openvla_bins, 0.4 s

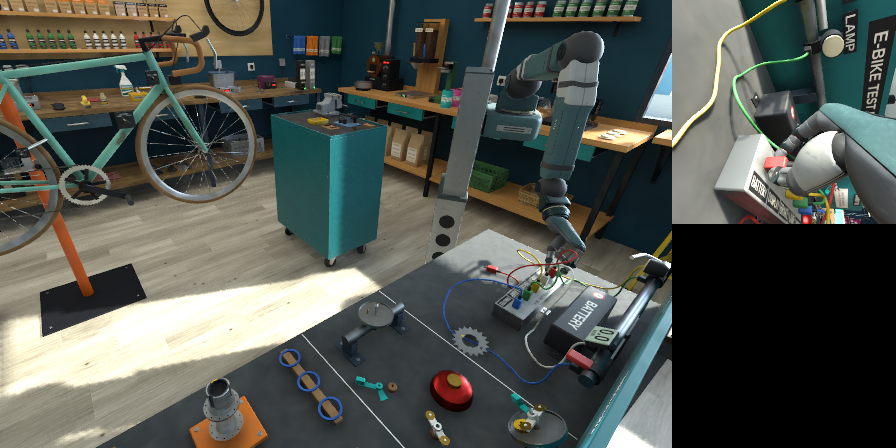R 580 121 905, -48 88 9, 44 33 -83, 1, tips 13 37 124, 18 62 126, 7 45 63. Base. Camera 597, 2 -87 -49

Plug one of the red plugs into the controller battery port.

129 128 125 126 128 128 13 124 109 134 127 149 135 128 128 128 128 128 128
